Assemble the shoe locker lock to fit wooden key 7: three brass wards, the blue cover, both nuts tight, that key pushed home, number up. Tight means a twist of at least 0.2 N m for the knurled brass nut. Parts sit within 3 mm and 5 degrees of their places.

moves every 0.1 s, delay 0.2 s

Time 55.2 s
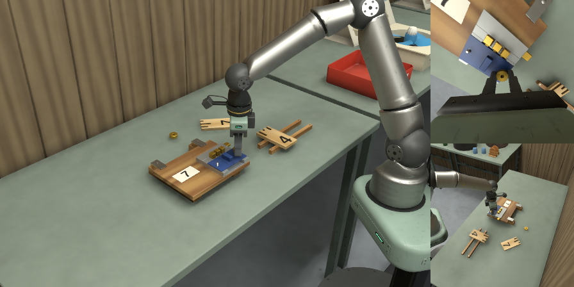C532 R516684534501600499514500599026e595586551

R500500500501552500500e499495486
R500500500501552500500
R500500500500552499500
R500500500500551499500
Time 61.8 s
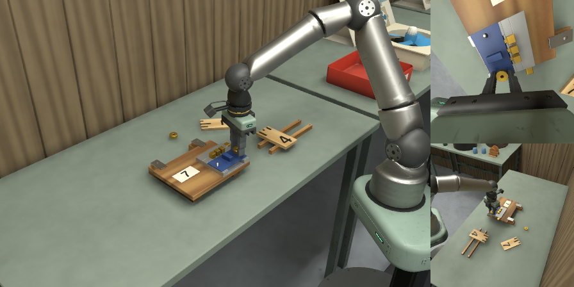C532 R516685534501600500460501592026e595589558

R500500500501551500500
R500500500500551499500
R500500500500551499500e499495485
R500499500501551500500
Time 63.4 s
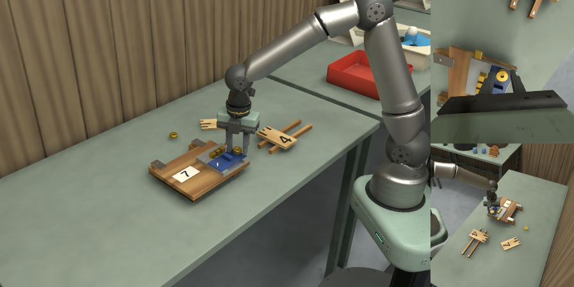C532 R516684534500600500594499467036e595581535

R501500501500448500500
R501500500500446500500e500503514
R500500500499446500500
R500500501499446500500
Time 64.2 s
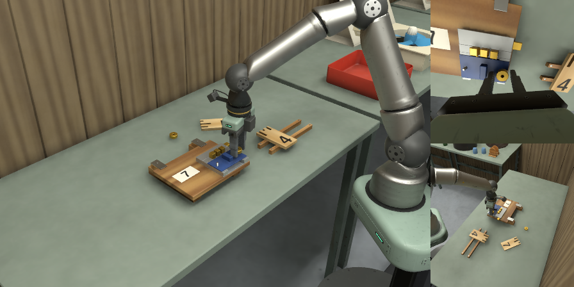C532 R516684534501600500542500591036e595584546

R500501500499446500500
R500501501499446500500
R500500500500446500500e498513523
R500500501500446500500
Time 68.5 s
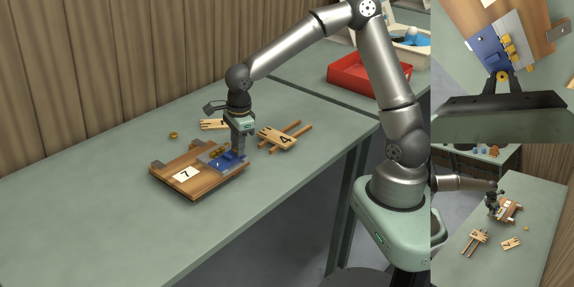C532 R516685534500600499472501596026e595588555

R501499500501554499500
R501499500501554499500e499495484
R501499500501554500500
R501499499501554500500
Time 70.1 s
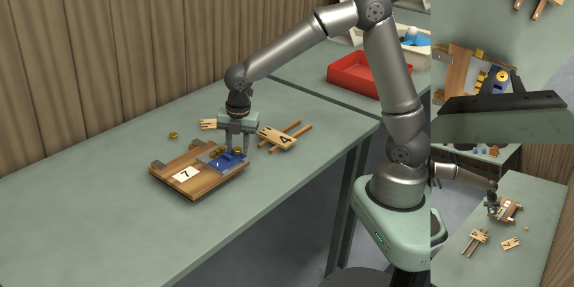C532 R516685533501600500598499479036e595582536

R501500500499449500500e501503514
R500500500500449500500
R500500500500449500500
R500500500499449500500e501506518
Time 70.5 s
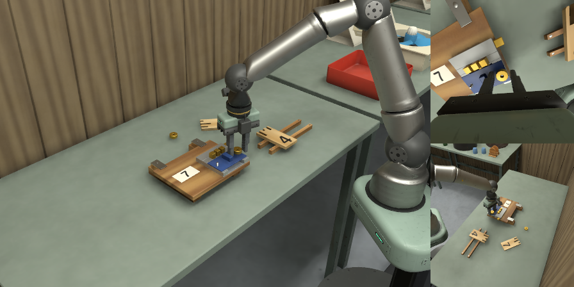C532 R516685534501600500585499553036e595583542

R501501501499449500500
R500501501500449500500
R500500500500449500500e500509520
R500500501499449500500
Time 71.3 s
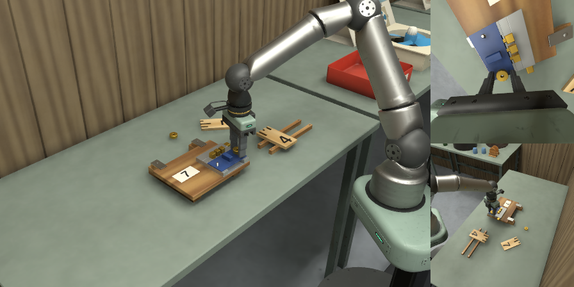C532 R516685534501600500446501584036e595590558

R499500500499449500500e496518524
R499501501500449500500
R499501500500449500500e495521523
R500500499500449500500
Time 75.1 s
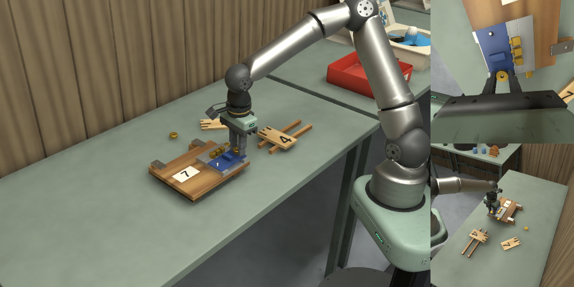C532 R516685534501600499449501586026e595590558

R501500500501554499500
R501500500501554499500e499493482
R500500500501554499500
R500500500501554499500
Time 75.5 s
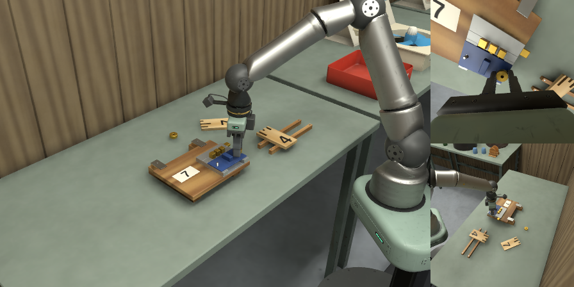C532 R516685534500600499529500596026e595585548

R500500500501554500500e500496485
R500500500501554500500
R500500500500553500500
R500500500500545499500
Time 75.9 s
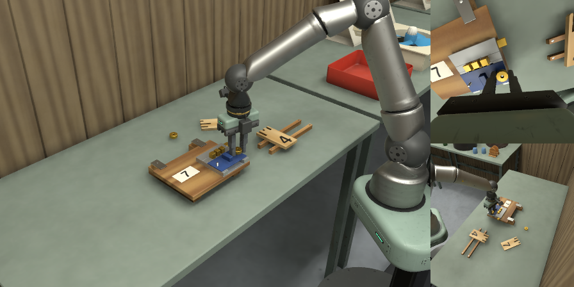C532 R516685534501600499586500552026e595583541

R500500500501535499500
R500500500501520500500
hold
hold
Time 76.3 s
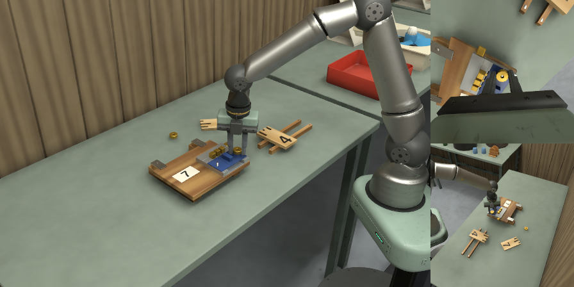C532 R516685534501600500597499477027e594582536

hold
hold
R501500500
hold
hold
R501499500500500500512
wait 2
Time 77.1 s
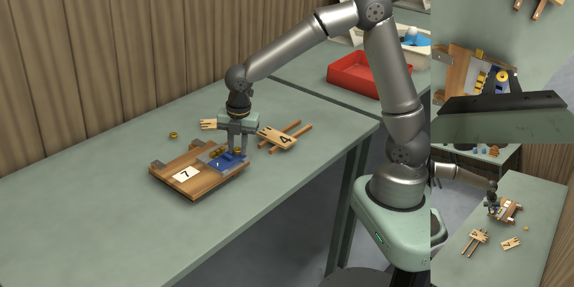C532 R516685534500600500596500471026e594582536

hold
R500497500
R500490500e504499502
R495485505500496500500
R486483513500490500500
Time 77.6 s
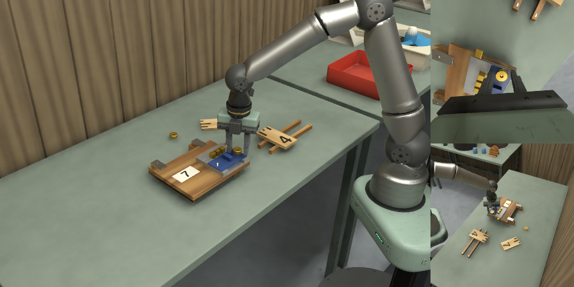C532 R516684534501600500596500471038e595581536

R476486520499478500500
R469492526499463500500
R465499530500454500510
R464502531500451500500e473527533
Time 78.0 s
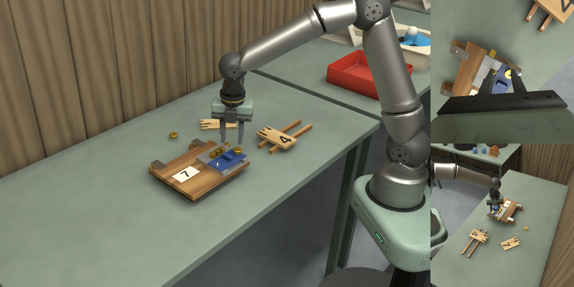C532 R510677539500600500599500489038e593583540

R465504531500451500500e473530533
R465505531500451501500e473532529
R464506530500451501500e473535525
R465508531500451501500e472538521
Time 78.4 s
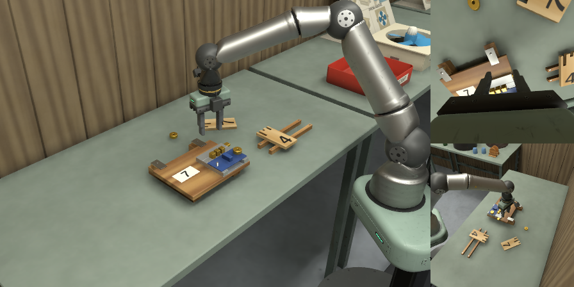C532 R495678552501600499581499558048e581595553

R465510530500451501500e471540517
R465511529501451501500e470542511
R468515527501456501500e470542505
R474519522500465500500e473540500
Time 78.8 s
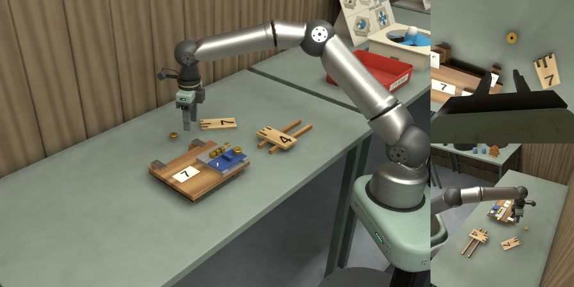C532 R481680565500600499528501596048e569612563

R481519516501477500500
R489516508501489501500
R495510502500496501500
R498505501
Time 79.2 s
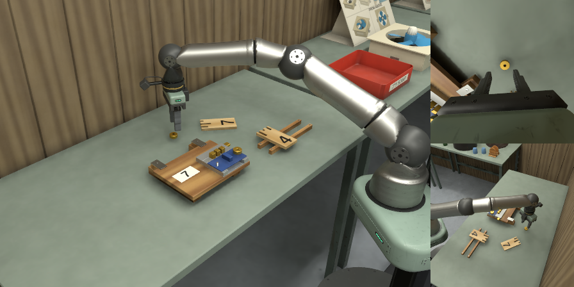C532 R468688576501600500467501594048e557629564

R499501500
hold
hold
R500508499
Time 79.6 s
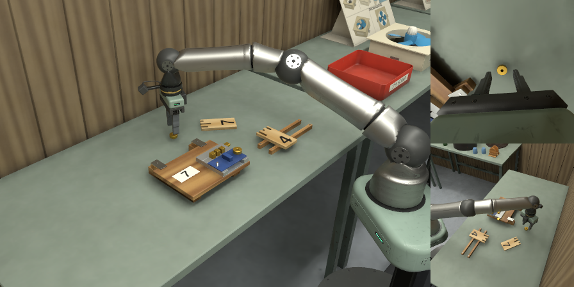C532 R466691577500600500463500593048e556631564

R500515499501499500500
R500517500
R500514500
R501508500
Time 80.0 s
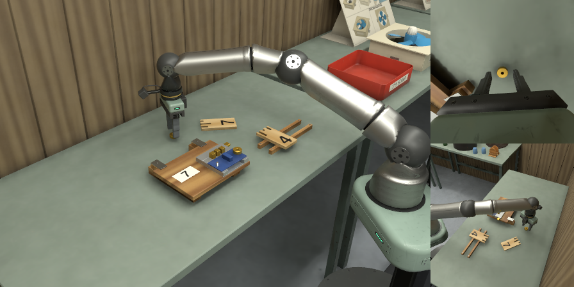C532 R466694577500600500463500593048e556632564

R500502500
hold
R500500500500500500460
R500500500500500500460
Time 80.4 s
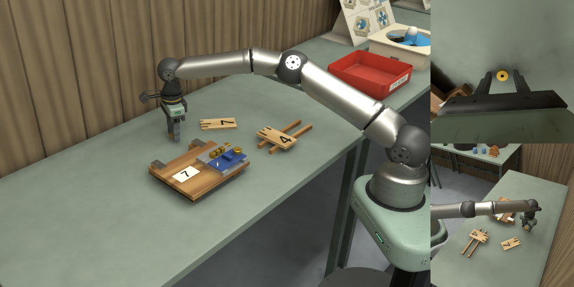C532 R466698577500600500462500593048e556632565

R500500500500500500464
hold
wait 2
R500494500
R501486499500499500500
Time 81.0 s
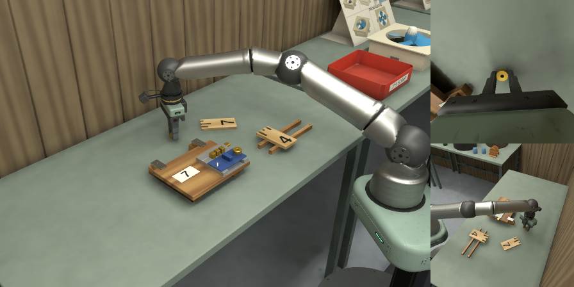C532 R466698577500600500462500593026e556632565

R503477495500492500500
R506471490499484500500
R512469482500471500500e514479503
R517472473500459500500e519476506
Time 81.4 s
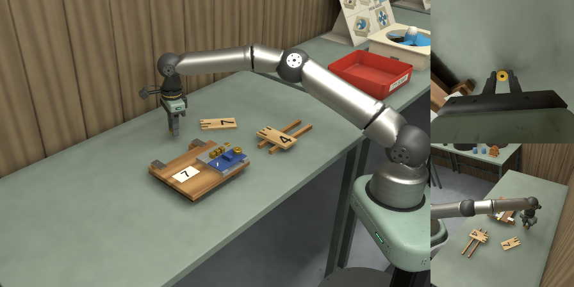C532 R467693576500600501458500591026e556630564

R520477467500454500500e521475505
R522482464500453500500e520477504
R523487462500453499500e520482505
R524491461500454499500
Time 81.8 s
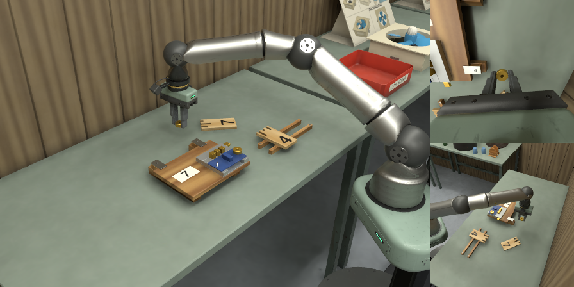C532 R474680565499600500416499554026e564619566

R524494461499453499500
R524495461499453500500
R524496461500454500500e511495506
R524497461500454500500
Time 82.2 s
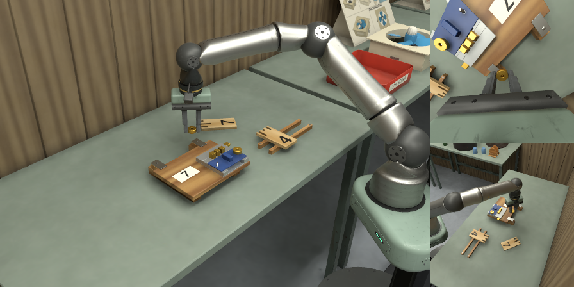C532 R484676548500600501401500484026e572612568

R523499461500454499500
R523501462500457499500
R520507468499469499500e500504504
R515511476499482500500e498505504
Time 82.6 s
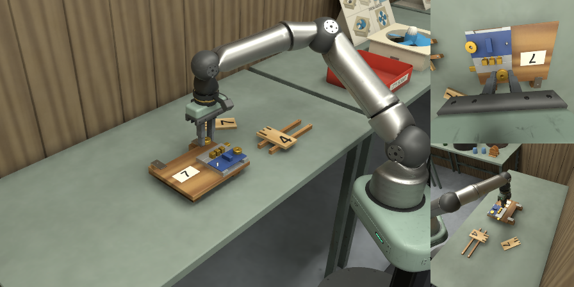C532 R495675530499600501436500423026e576610569

R508512486500492500500
R503510494
R501507500
hold
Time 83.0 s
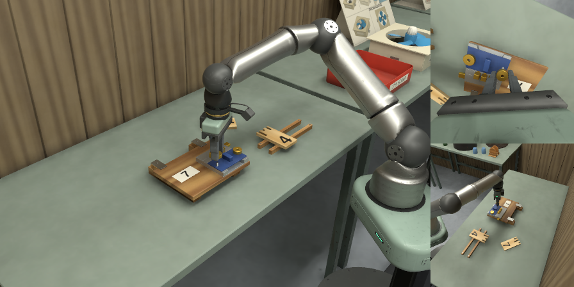C532 R501679519499600501465500406026e576611570

R500500500
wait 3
R499501500
R499502500499500500500
R499504500
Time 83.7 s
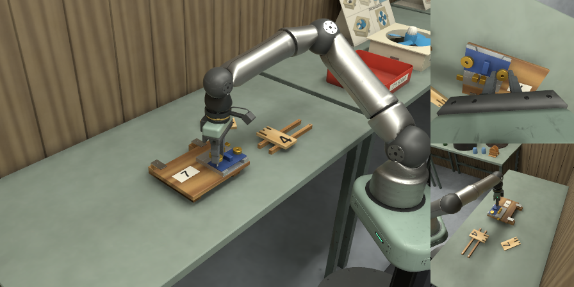C532 R502681519500600501464500407026e575611570

R500505500
R500505500
R500505500
hold
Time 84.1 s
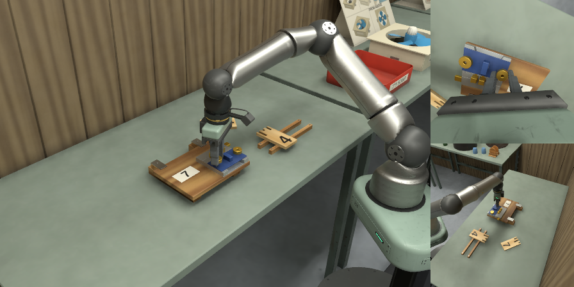C532 R501682519500600500464499407026e575612571

R500501500
hold
hold
R500501500500522500500
R500501500500544500500e505485489
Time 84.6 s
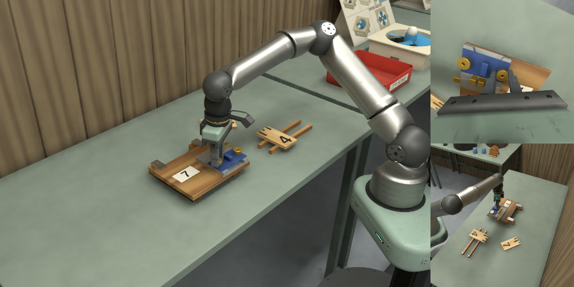C532 R501683519500600500464499407026e575612571

R501501500500552500500
R501501500500552500500
R501501500500552499500e505484484
R501501500500552499500
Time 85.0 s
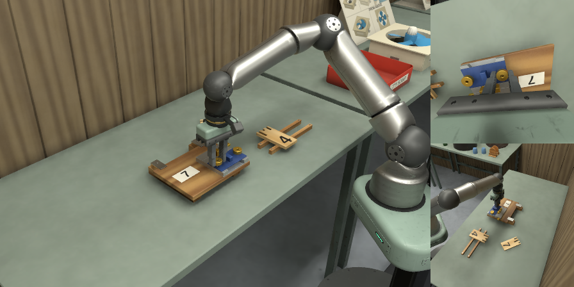C532 R501683519499600500416499446026e577607567

R501501500500551499500
R501501500500552499500e504487483
R500501500500552499500
R500501500500552499500
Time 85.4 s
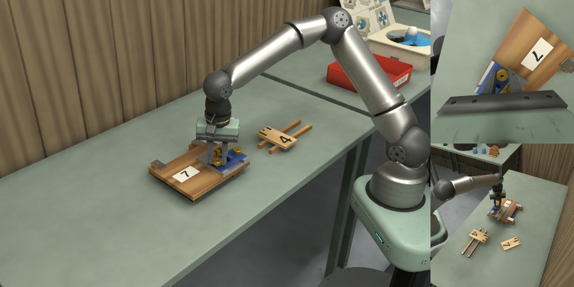C532 R501683519499600500403500522026e579599559

R500501500500552500500e503488482
R501501500500552500500
R500501500500551500500
R500501500500551499500e502493484
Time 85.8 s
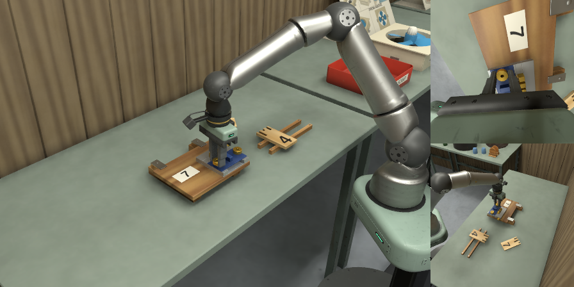C532 R502683519499600500448500586026e581594551

R500500500500552499500
R500500500500552500500
R500500500500552500500e502494486
R500500500500552500500
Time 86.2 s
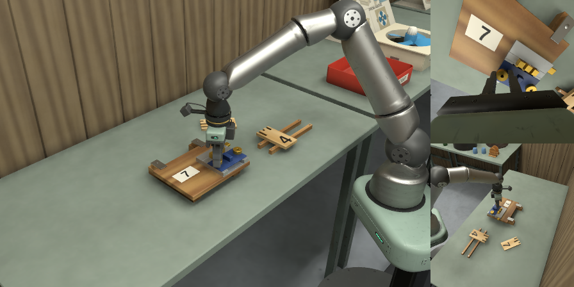C532 R502683519500600500525500597026e582590543

R500500500500552500500
R500500500500551500500
R500500500500551500500e501497489
R500500500500552500500
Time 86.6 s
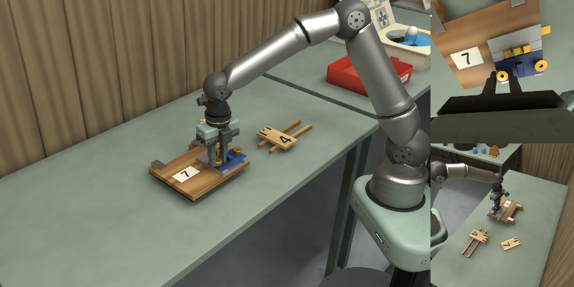C532 R502683519500600500582500557026e582588536

R500500500500552500500
R500500500500550500500
R500500500500540500500
R500500500500529500510
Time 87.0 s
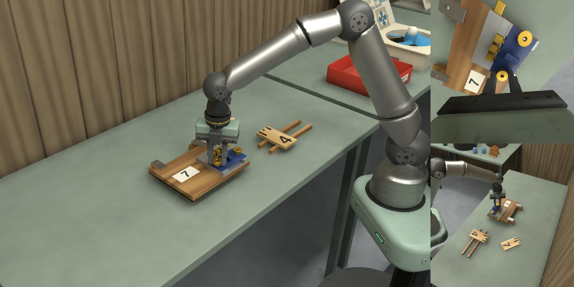C532 R501684519500600500596500472026e583586531

R501500500499516500500
Re500500503
hold
R499500500500496500500
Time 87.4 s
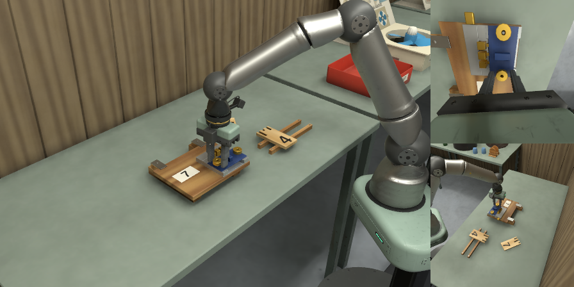C532 R502683519500600499579500439036e583586527

R500500500500477500500
R500500500501458500500
R500500500501450500500
R500500500500448500500e500503515
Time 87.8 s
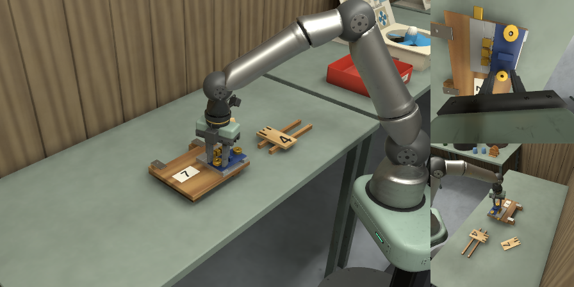C532 R502684519500600500592500460036e583586529

R501500501500448500500
R501500501500448500500
R500500499500448500500
R500501500500448500500e498506516
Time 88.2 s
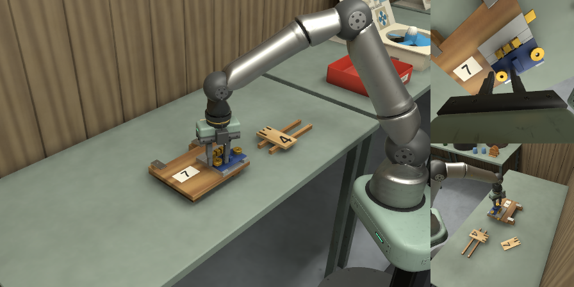C532 R502683519500600500596500528036e583587534

R500501501500448500500
R500500501500448500500
R500500500500448500500
R500500500500448500500e497508518
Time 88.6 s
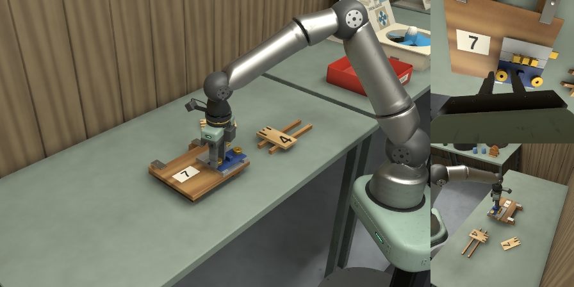C532 R502684519500600500537500593036e582589540

R500500500500448500500
R500500500500449500500
R499500500500448500500e496511519
R499500501500448500500
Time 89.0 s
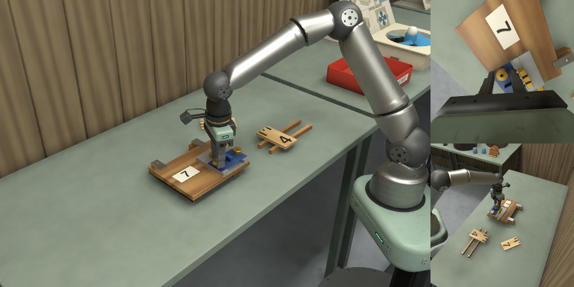C532 R502683519500600500459500591036e581592548

R500501501500448500500
R500500499500448501500e496514519
R500500500500449501500
R500500501501448500500
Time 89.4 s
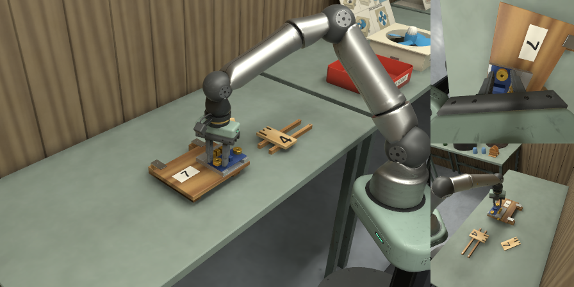C532 R502683519500600500406500534036e580597556

R500500499501448500500e493517518
R499501499500448500500
R500501500500449500500
R500500500500449500500
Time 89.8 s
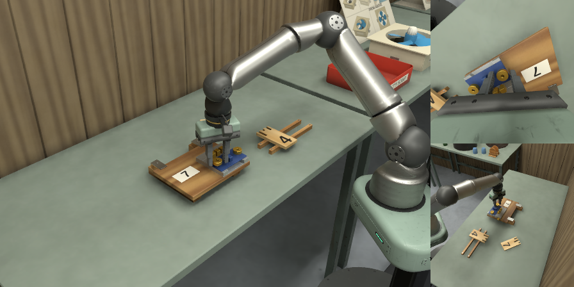C532 R502683519500600500410500456036e577604564

R500500500500448500500e494521516
R500500500500448500500
R500500500500448500500
R500500499500450500500
